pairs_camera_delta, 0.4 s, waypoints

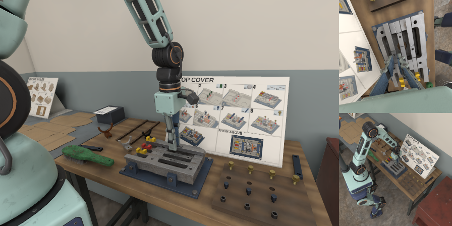R 17 100 576, 8 92 37, -45 37 -82, 14. Base. Camera 360, -6 -94 -34

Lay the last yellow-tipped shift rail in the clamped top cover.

position x=+1 y=+9 z=+3 rotation rx=+0.1 ry=+0.0 rz=+0.0 grip=-14 | base forward=+0 left=+0 turn_left=+0.0
